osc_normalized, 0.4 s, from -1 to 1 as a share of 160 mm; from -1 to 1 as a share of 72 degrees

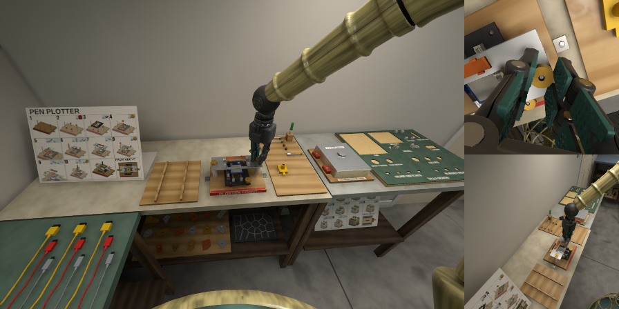R 662 -136 109, 0 1 -100, -61 -79 0, 20. Base. Head -3 39. Camera 136 -5 550, 78 -4 -63, -5 -100 0

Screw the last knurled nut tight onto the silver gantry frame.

[0.003, 0.000, -0.004, -0.001, 0.003, -0.650, 1.00, 0.000, 0.000, 0.000, 0.000, 0.000]
